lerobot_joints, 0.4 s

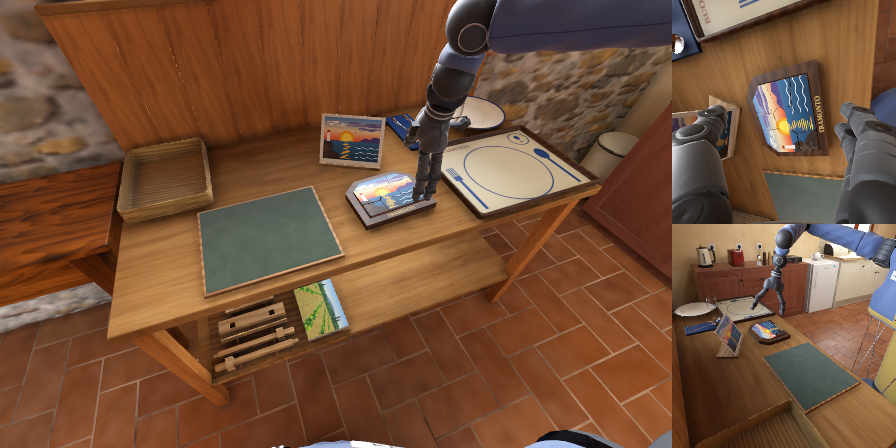R joints 114 46 -116 115 -69 -1 -25, 765 -251 131, 25 2 -97, -97 -4 -25, 151, tips 0 -89 177, 15 85 179, -15 85 179. Torso joints 584. Camera 135 -10 627, 66 -3 -75, -5 -100 0
{"j1.pos": 114.3, "j2.pos": 45.5, "j3.pos": -115.7, "j4.pos": 115.0, "j5.pos": -69.1, "j6.pos": -1.4, "j7.pos": -24.8, "grip.pos": 99, "thumb_x.pos": 0.0, "thumb_y.pos": -89.0, "thumb_z.pos": 177.3, "index_x.pos": 15.2, "index_y.pos": 84.6, "index_z.pos": 179.0, "middle_x.pos": -15.2, "middle_y.pos": 84.6, "middle_z.pos": 179.0, "t1.pos": 583.7}

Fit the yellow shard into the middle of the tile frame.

{"j1.pos": 119.2, "j2.pos": 53.9, "j3.pos": -116.2, "j4.pos": 124.6, "j5.pos": -67.6, "j6.pos": -11.7, "j7.pos": -24.5, "grip.pos": 100, "thumb_x.pos": 0.0, "thumb_y.pos": -92.5, "thumb_z.pos": 176.9, "index_x.pos": 15.2, "index_y.pos": 90.5, "index_z.pos": 177.9, "middle_x.pos": -15.2, "middle_y.pos": 90.4, "middle_z.pos": 177.8, "t1.pos": 582.9}
